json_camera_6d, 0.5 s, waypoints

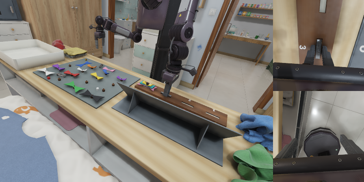R -333 -414 1194, -12 84 53, 23 -50 84, 110. L 154 9 667, -12 84 53, -55 39 -74, 18. Base. Camera 1157, 12 -84 -53
{"right": {"position": [-0.333, -0.414, 1.194], "rotation": [-0.966, -0.219, 0.137, 0.231, -0.496, 0.837], "gripper": 0.110}, "left": {"position": [0.154, 0.009, 0.667], "rotation": [0.825, 0.378, -0.420, -0.553, 0.388, -0.737], "gripper": 0.018}, "base": [0.000, 0.000, 0.000]}

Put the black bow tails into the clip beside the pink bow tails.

{"right": {"position": [-0.333, -0.414, 1.193], "rotation": [-0.967, -0.216, 0.135, 0.228, -0.495, 0.838], "gripper": 0.110}, "left": {"position": [0.152, -0.006, 0.657], "rotation": [0.825, 0.378, -0.420, -0.554, 0.388, -0.737], "gripper": 0.025}, "base": [0.000, 0.000, 0.000]}
